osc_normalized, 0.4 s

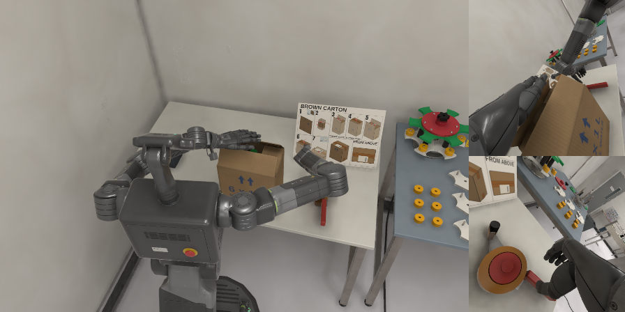R 420 -531 867, -11 0 -99, 5 -100 0, 47, tips 15 17 124, 21 78 125, 4 79 125, -13 80 121, -27 82 109. L 379 -163 1111, 16 -27 -95, -49 82 -31, 30, tips 56 -104 74, 27 -143 97, 4 -154 102, -18 -145 97, -40 -123 85. Base. Camera -665 -354 2228, 67 14 -73, 12 -99 -7

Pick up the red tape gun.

[-0.091, -0.008, -0.128, 0.001, 0.001, -0.012, -0.04, 0.000, 0.000, 0.000, 0.000, 0.000, 0.000, 0.000, 0.000, 0.000, 0.000, 0.000, 0.000, 0.000, 0.000, 0.000, 0.000, 0.000, 0.000, 0.000, 0.000, 0.000, 0.39, 0.000, 0.000, 0.000, 0.000, 0.000, 0.000, 0.000, 0.000, 0.000, 0.000, 0.000, 0.000, 0.000, 0.000, 0.000, 0.000, 0.000, 0.000]
